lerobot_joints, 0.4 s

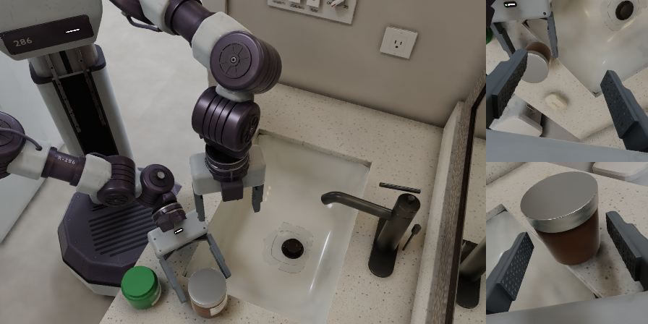R joints 72 -7 -117 65 3 -64 -68, 699 141 40, 94 14 -30, 14 -99 0, 85. L joints 113 -9 133 48 76 43 -137, 650 213 199, 0 -1 -100, 19 98 -1, 86. Torso joints 784. Camera 1038 75 854, -57 24 -79, 39 92 0
{"right_j1.pos": 71.5, "right_j2.pos": -7.2, "right_j3.pos": -117.5, "right_j4.pos": 64.5, "right_j5.pos": 2.9, "right_j6.pos": -64.3, "right_j7.pos": -67.9, "right_grip.pos": 81, "left_j1.pos": 113.1, "left_j2.pos": -8.9, "left_j3.pos": 133.2, "left_j4.pos": 48.1, "left_j5.pos": 76.2, "left_j6.pos": 42.5, "left_j7.pos": -136.8, "left_grip.pos": 82, "t1.pos": 783.6}

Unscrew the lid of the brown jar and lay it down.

{"right_j1.pos": 69.5, "right_j2.pos": -10.2, "right_j3.pos": -117.9, "right_j4.pos": 53.6, "right_j5.pos": 2.8, "right_j6.pos": -56.8, "right_j7.pos": -67.6, "right_grip.pos": 81, "left_j1.pos": 112.9, "left_j2.pos": -9.1, "left_j3.pos": 132.5, "left_j4.pos": 47.8, "left_j5.pos": 76.8, "left_j6.pos": 42.1, "left_j7.pos": -138.3, "left_grip.pos": 82, "t1.pos": 783.6}
